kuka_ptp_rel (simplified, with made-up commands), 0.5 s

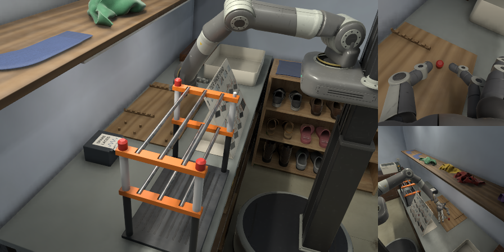R joints -23 76 -29 85 137 -32 47, 699 -184 68, 24 -73 -65, -92 -38 8, 38, tips 0 -32 175, 30 123 158, 0 29 178, -30 125 157. Torso joints 912. Base. Camera 262 1267 820, 22 -81 -54, -95 -30 5

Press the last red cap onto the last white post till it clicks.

PTP_REL {A1 1.99, A2 5.15, A3 -0.15, A4 -4.94, A5 -0.44, A6 0.16, A7 1.37}
GRIP(38.6)
